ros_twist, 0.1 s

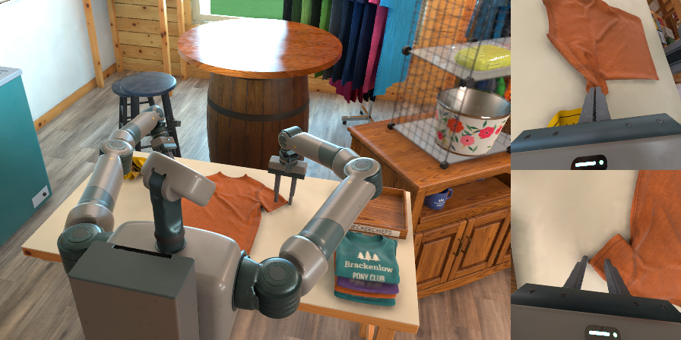R 702 -154 17, 0 5 -100, 1 100 5, 41. L 714 259 26, -42 -50 -76, -87 0 49, 3. Base. Camera -658 -340 1045, 82 18 -55, 23 -97 2

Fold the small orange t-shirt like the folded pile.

right_twist: {linear: {x: -0.002, y: -0.002, z: -0.011}, angular: {x: 0.00, y: 0.00, z: 0.00}}
right_gripper: {position: 0.041}
left_twist: {linear: {x: 0.000, y: 0.000, z: 0.000}, angular: {x: 0.00, y: 0.00, z: 0.00}}
left_gripper: {position: 0.001}
cmd_vel: {linear: {x: 0.000, y: 0.000}, angular: {z: 0.00}}
